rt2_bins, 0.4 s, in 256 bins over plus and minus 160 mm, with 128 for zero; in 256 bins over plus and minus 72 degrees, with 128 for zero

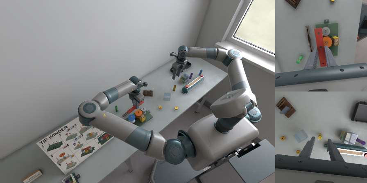R 641 -198 173, 0 0 -100, 27 -96 0, 48. L 511 242 153, 0 0 -100, -94 -34 0, 25. Base. Camera -64 467 1077, 58 -25 -77, -40 -92 -1

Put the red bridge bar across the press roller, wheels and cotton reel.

0 128 128 128 128 128 128 159 127 128 124 128 128 126 219 128 128 128
